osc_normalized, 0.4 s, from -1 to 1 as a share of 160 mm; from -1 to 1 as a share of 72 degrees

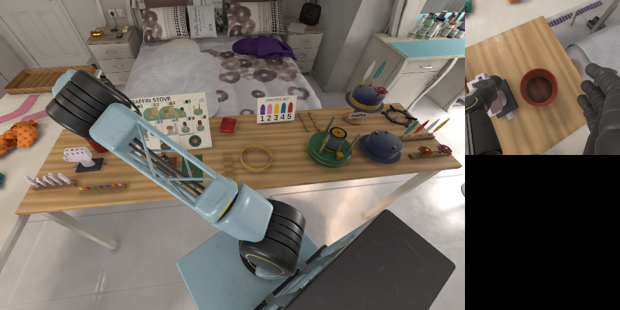R 1024 331 209, 53 33 -78, 53 -85 0, 134, tips 0 -80 176, 30 77 178, 0 77 179, -30 77 178. Base. Camera 2 161 870, 50 -35 -79, -57 -82 0

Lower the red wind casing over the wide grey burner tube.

[0.026, 0.034, -0.142, -0.005, -0.010, 0.016, -0.76, 0.000, 0.000, 0.000, 0.000, 0.000, 0.000, 0.000, 0.000, 0.000, 0.000, 0.000, 0.000, 0.000, 0.000, 0.000]
